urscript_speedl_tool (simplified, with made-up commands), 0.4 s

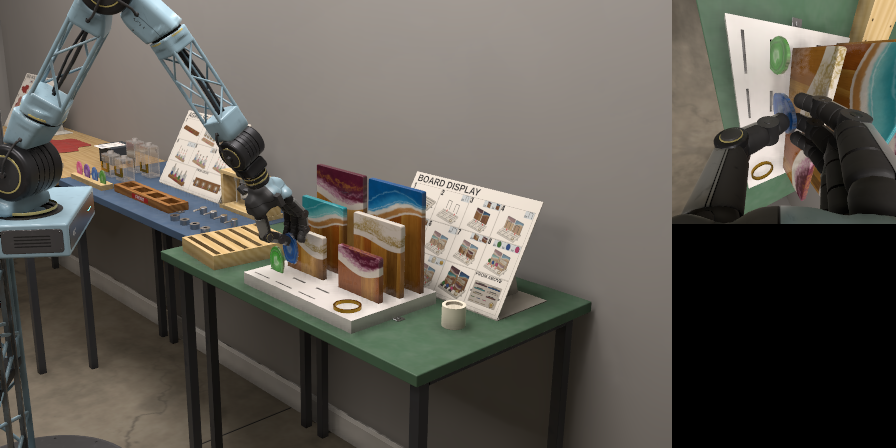R -128 664 2067, 34 89 29, 68 -45 58, 0, tips 0 -4 172, 30 21 178, 0 19 179, -30 21 178. Base. Camera 812, 0 29 96, 100 0 0

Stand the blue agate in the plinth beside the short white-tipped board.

speedl(in_tool([-0.032, -0.002, 0.062, 0.00, 0.00, 0.00]), a=5)
rq_move(255)
set_thumb([0.000, 0.000, 0.000])
set_index([0.000, 0.000, 0.000])
set_middle([0.000, 0.000, 0.000])
set_ring([0.000, 0.000, 0.000])
set_base([0.000, 0.000, 0.000])
